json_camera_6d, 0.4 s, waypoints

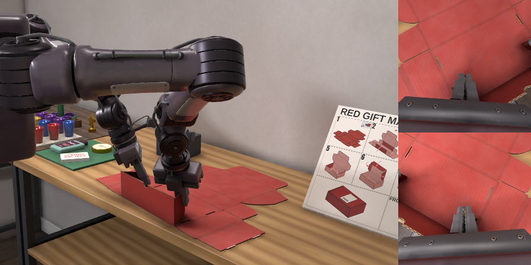R -40 172 1251, 11 77 63, 96 9 -27, 2. L -149 135 1375, 40 87 30, 12 27 -95, 2. Base. Camera 543, 3 -96 -26
{"right": {"position": [-0.040, 0.172, 1.251], "rotation": [0.270, -0.635, 0.724, 0.957, 0.094, -0.274], "gripper": 0.002}, "left": {"position": [-0.149, 0.135, 1.375], "rotation": [0.910, -0.415, -0.007, 0.118, 0.274, -0.954], "gripper": 0.002}, "base": [0.000, 0.000, 0.000]}

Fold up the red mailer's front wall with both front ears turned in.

{"right": {"position": [-0.009, 0.177, 1.229], "rotation": [0.723, -0.538, 0.434, 0.621, 0.228, -0.750], "gripper": 0.003}, "left": {"position": [-0.165, 0.124, 1.408], "rotation": [0.696, -0.545, 0.468, 0.657, 0.219, -0.722], "gripper": 0.004}, "base": [0.000, 0.000, 0.000]}
